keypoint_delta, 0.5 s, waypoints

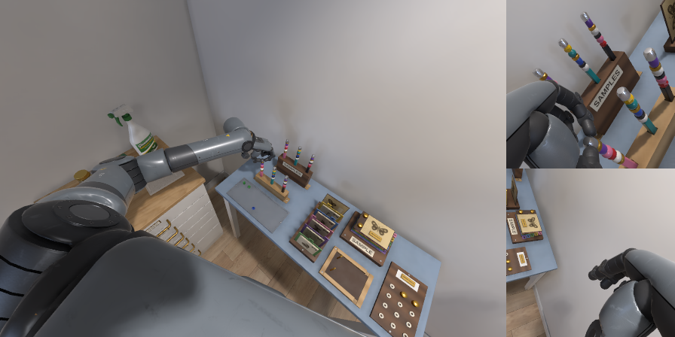R 708 198 -139, 1 96 -28, 13 28 95, 96, tips 17 -13 122, 29 106 123, 6 107 125, -18 107 121. L 41 602 500, 0 100 1, -93 0 -37, 3, tips 18 -32 108, 25 -59 109, 6 -43 75, -13 -40 66. Base. Head 22 53. Camera 1560, 0 80 60, 100 0 0

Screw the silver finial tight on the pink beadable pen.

R500500500t500500500i500500500m500500500r500500500 L500500497504500505497500495t501495497i500507496m500500498r500500497 B500500500 E500500
